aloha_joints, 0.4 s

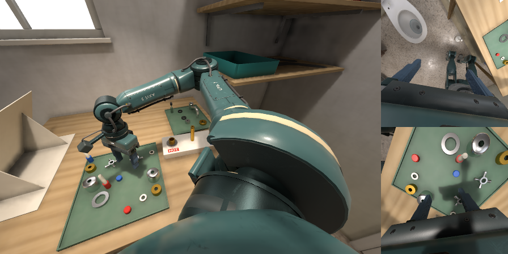R joints 106 54 -111 114 -82 76 -40, 413 -212 922, -1 8 -100, 99 12 0, 66. L joints -5 125 38 118 -45 96 -136, 307 281 1163, 0 0 -100, 0 -100 0, 110. Torso joints 363. Base. Head -61 38. Camera 72 -75 1304, 39 -69 -61, -87 -49 0
[-0.095, 2.180, 0.657, 2.051, -0.788, 1.684, -2.376, 1.00, 1.848, 0.938, -1.936, 1.990, -1.423, 1.319, -0.692, 0.60, 0.363, 0.000, 0.000, 0.000, -1.056, 0.661]

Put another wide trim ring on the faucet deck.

[-0.095, 2.178, 0.656, 2.054, -0.789, 1.682, -2.375, 1.00, 1.792, 0.668, -1.865, 1.840, -1.349, 1.296, -0.867, 0.60, 0.364, 0.000, 0.000, 0.000, -1.055, 0.661]
